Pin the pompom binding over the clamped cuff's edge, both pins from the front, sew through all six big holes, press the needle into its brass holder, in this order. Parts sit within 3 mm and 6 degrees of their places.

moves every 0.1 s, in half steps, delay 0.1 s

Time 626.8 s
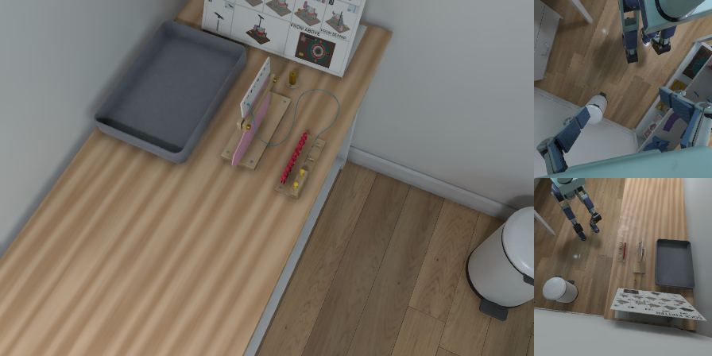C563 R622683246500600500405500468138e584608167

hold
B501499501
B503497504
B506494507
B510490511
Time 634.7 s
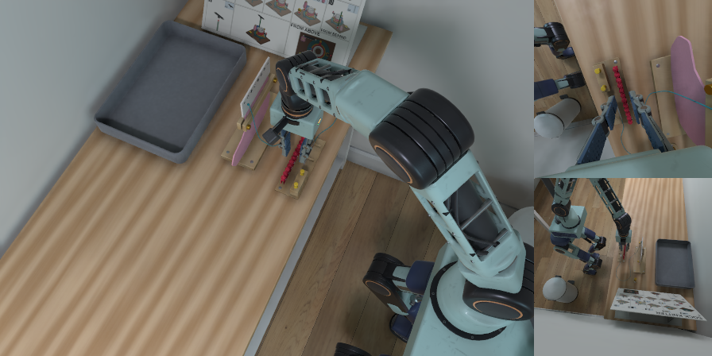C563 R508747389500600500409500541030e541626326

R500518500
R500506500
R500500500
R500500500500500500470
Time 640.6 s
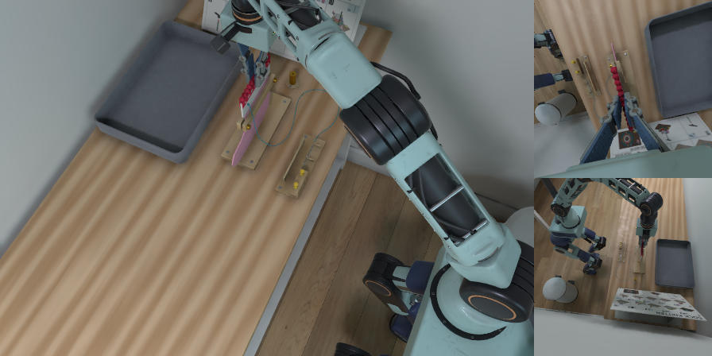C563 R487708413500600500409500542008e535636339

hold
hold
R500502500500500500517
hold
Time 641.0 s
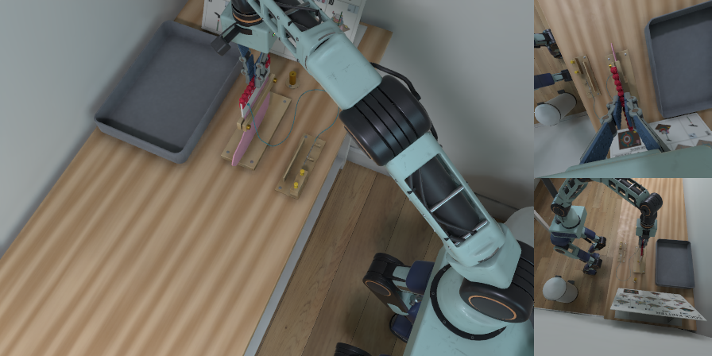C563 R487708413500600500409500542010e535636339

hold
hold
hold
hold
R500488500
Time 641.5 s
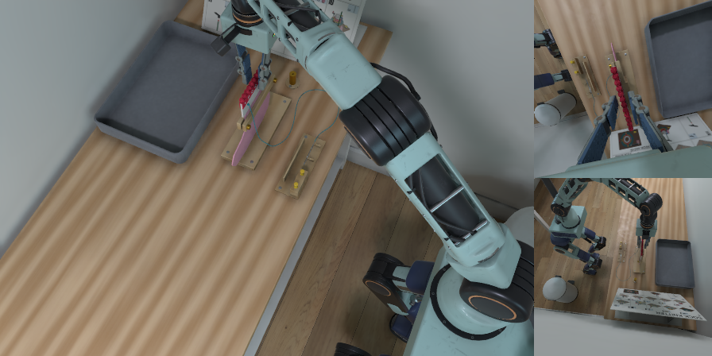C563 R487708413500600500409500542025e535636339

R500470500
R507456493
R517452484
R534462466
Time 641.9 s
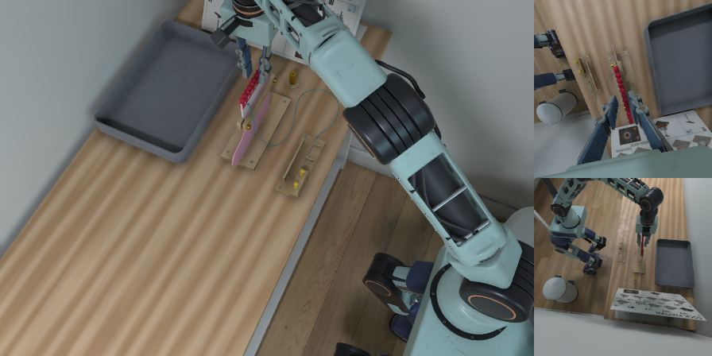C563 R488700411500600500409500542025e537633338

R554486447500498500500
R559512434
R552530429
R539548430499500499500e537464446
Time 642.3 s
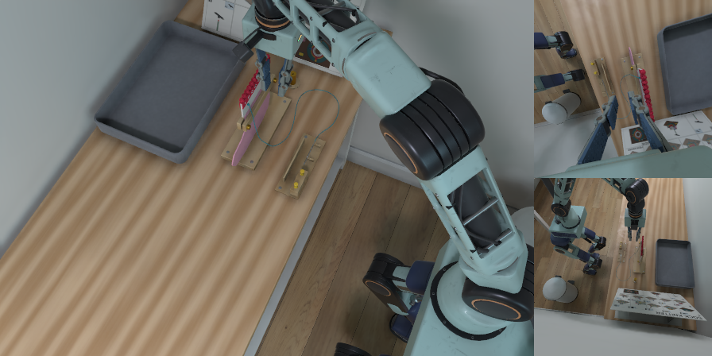C563 R499701398499600501409499541025e548621324

R529564432
R525572433
R522574433
R520570437
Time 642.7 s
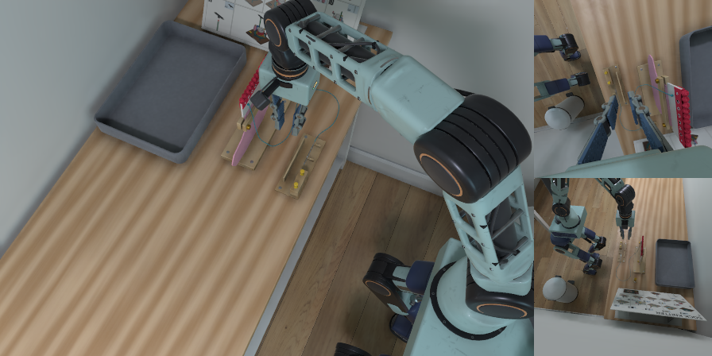C563 R505716383500600500409500541025e554616316

R519574438
R516574450
R511574465
R508568479
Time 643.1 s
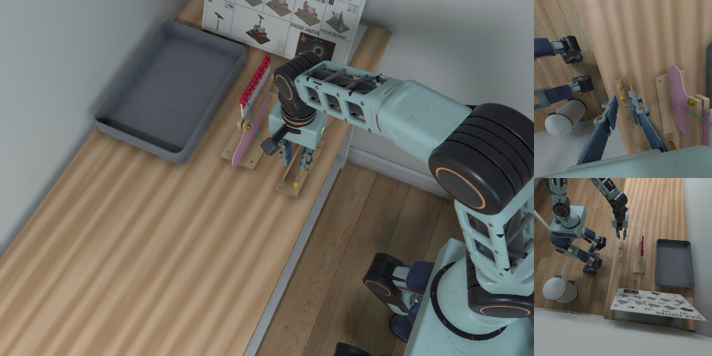C563 R509732372500600500409500541025e554616313

R503558492
R500536497
R500516500
hold
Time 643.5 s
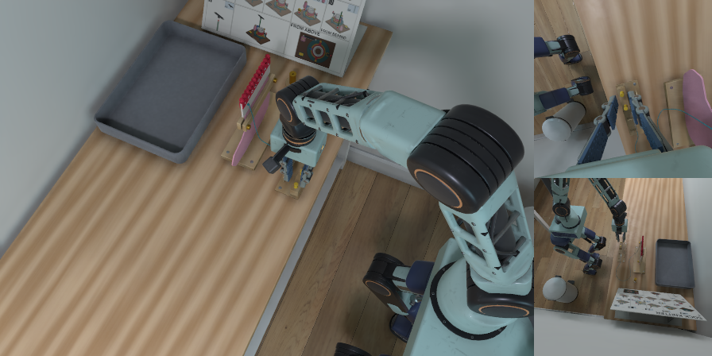C563 R509741371500600500409500541025e550618315

hold
hold
R500512500
R501524499
R501530499
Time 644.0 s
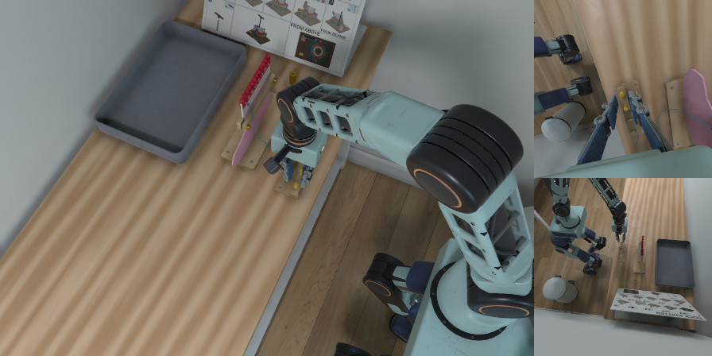C563 R509743371500600500409500541025e549618315

R501526501
R501516501
hold
hold
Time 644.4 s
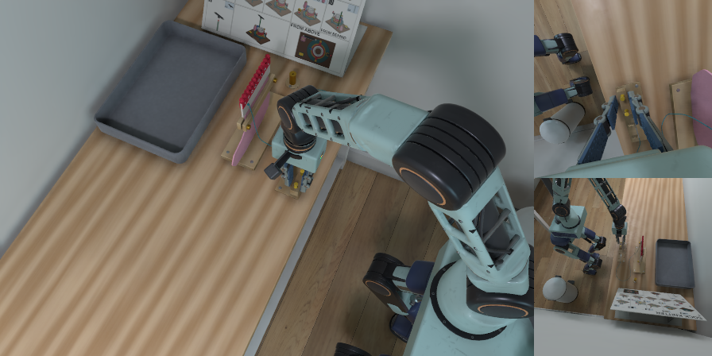C563 R510747371500600500409500541025e547620316

R500500500500500500475
hold
hold
hold
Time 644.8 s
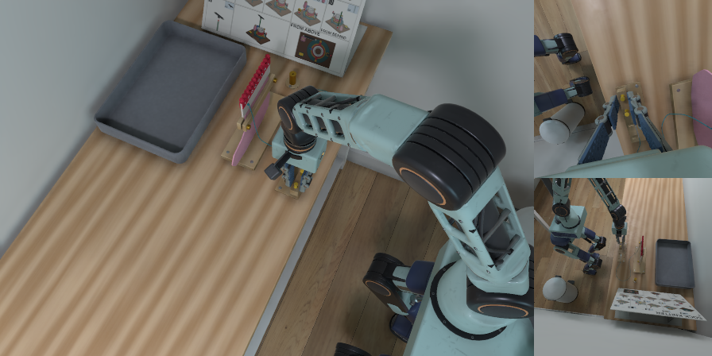C563 R510747371500600500409500541010e547620316

hold
hold
hold
hold
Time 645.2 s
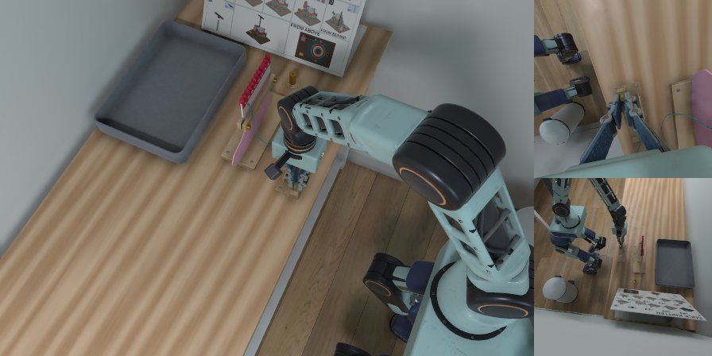C563 R510747371500600500409500541008e547620316

R500478500
R500456500500500503500
R497442506500498511500
R493442512501496521500
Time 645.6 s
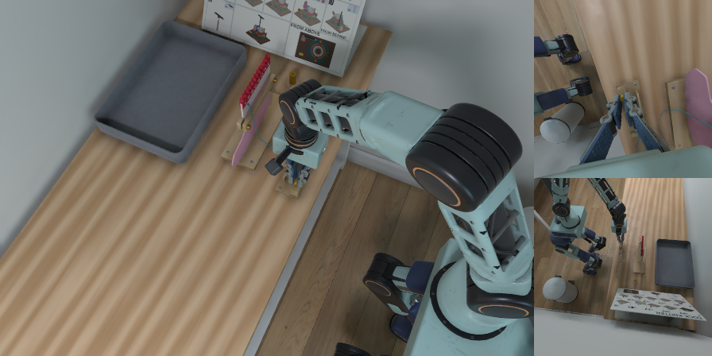C563 R509739372496600500409496541008e553616315

R490452518502496531500
R488466519502496537500
R487470521500494538500
R488470519502494537500
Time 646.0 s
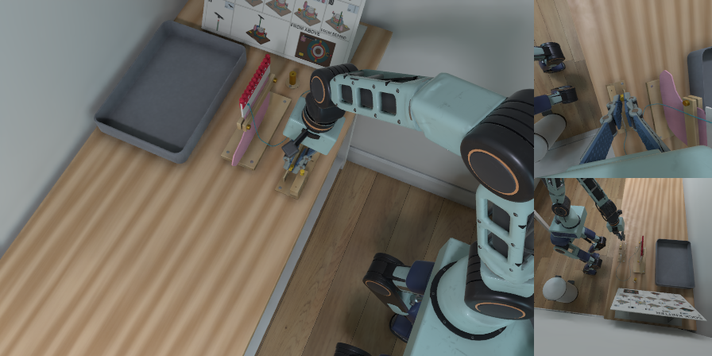C563 R507731376471596501411473537008e566612316

R489468521503496538500
R488470519503496538500
R488472519504496537500
R488476519506496536500
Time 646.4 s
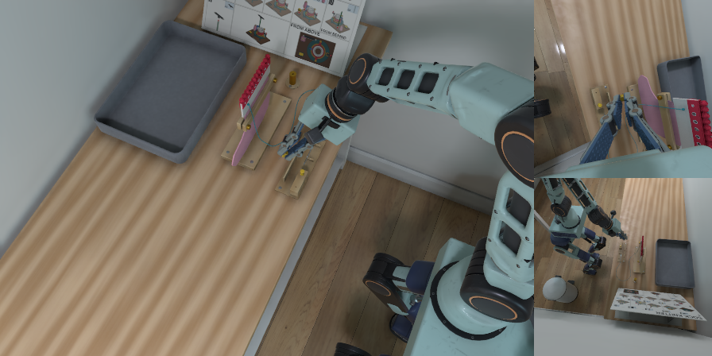C563 R504724380446584502421448534008e574610318

R488480519509498536500
R488484519510502534500
R488486517512504536500
R488490517513504534500
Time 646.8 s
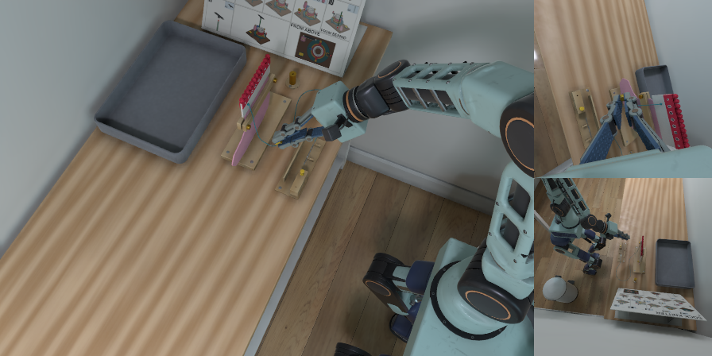C563 R501720384426567507438427530008e574611321

R490496518517506533500
R490498518519510532500
R488500517519512532500
R488502517520512530500
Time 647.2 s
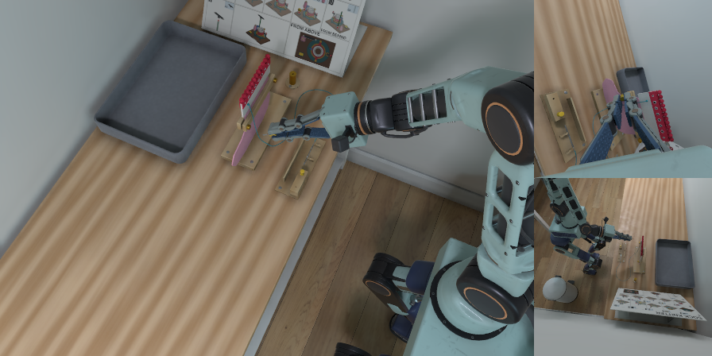C563 R499720388413545520459411522008e569614328

R490504518520512530500
R490504518520512530500e432546559
R490504518520512530500e429558564
R490504515520512530500e434566567
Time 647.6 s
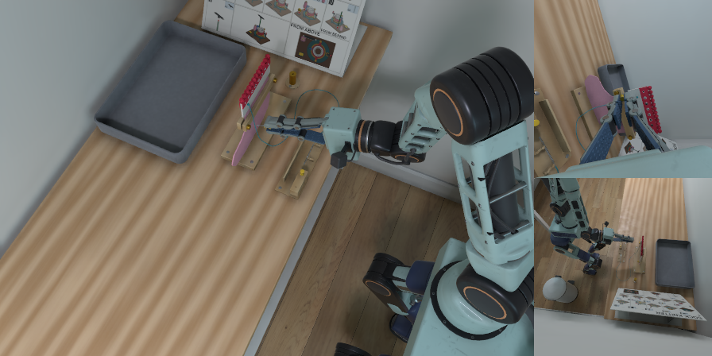C563 R497721391408521533481402511008e556623340

R491504514519512532500
R491502511516510526500
R494502508509506516500
hold
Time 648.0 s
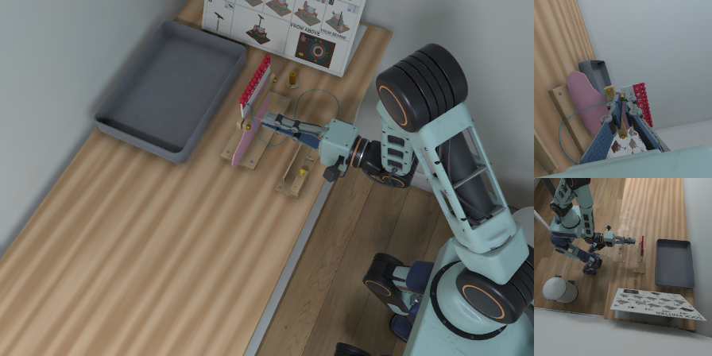C563 R495721394409501541499400500008e547635351

hold
R499500499500500500500
hold
hold
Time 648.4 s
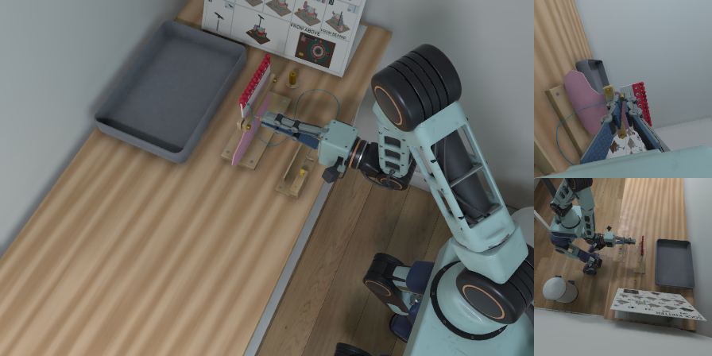C563 R495721394409500542500400500008e546635351

R496484501
R493468504
R493460504
R491462505
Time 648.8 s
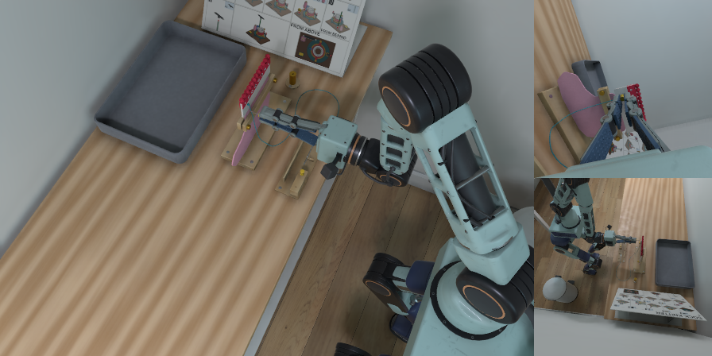C563 R494716395409500541500400500008e549630347

R490476507
R487492507
R486498508
R486500505
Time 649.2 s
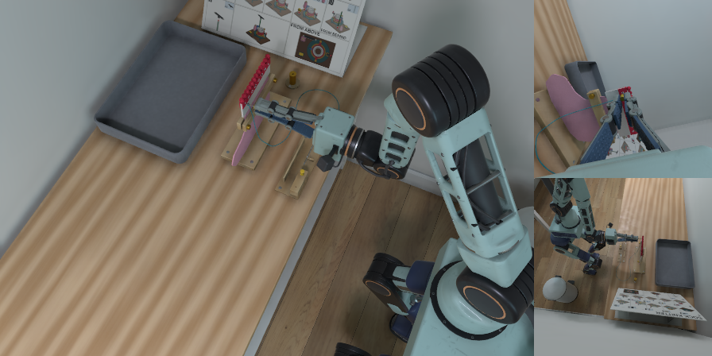C563 R491713396409500541500400500008e551628344

R491500503
hold
hold
R493502504503500506500
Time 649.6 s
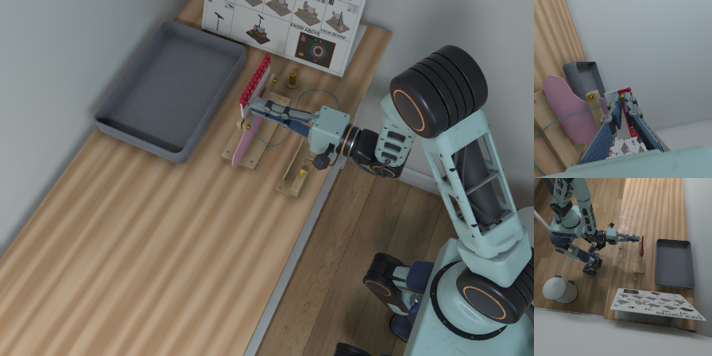C563 R490712397409500541500400500008e551628344

R486504508505500511500
R483504508507500513500
R486502505505500511500
R491502503503500509500
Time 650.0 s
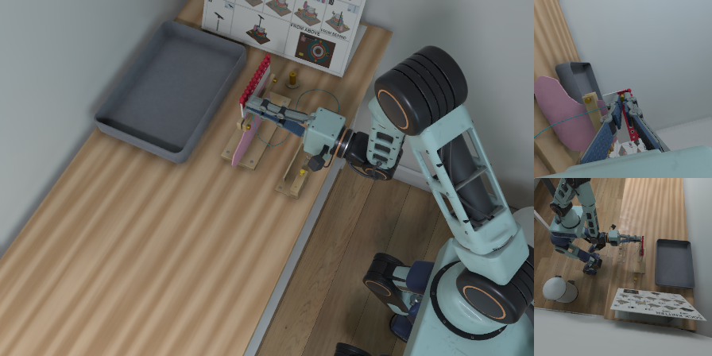C563 R488713398409490541509400496008e546634349

R494502503500500503517
hold
hold
hold
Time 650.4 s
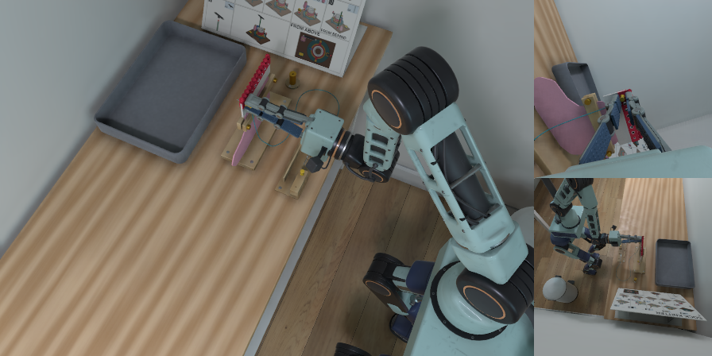C563 R487713398410489541510401496024e545635350

hold
hold
R516500493
R534500484499498499500e521492508
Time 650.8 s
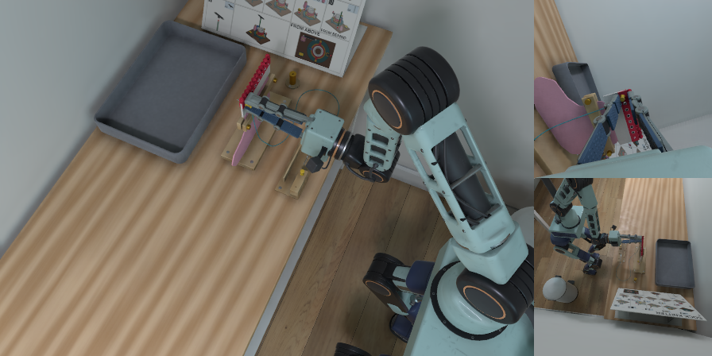C563 R488713398410489541510401496024e545635350

R542500480495496491500e544472500
R536502480491494481500e553452478
R526504481487490474500
R519504485483488470500
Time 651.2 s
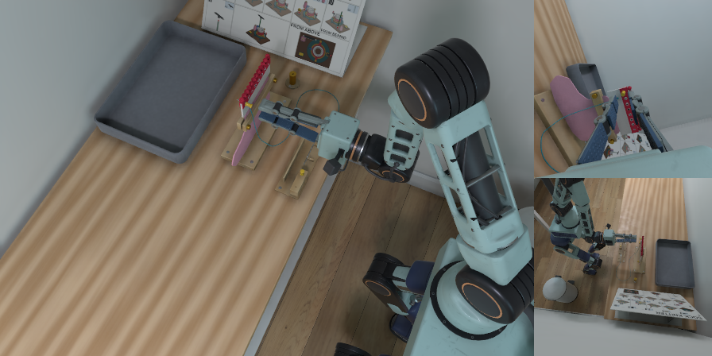C563 R496714393407503538498400503025e555626346

R514504489480488470500
R513504488480488470500
R513504488481488468500
R513504488481488468500
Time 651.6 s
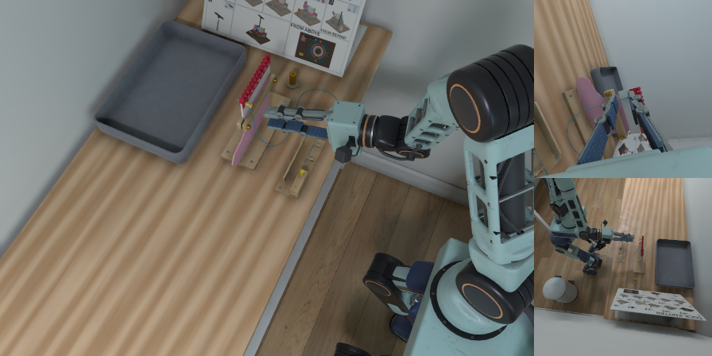C563 R499715391408529527475404516025e567616333

R513504488481490468500
R513504491483490470500
R514502489484490468500
R513504488484490468500
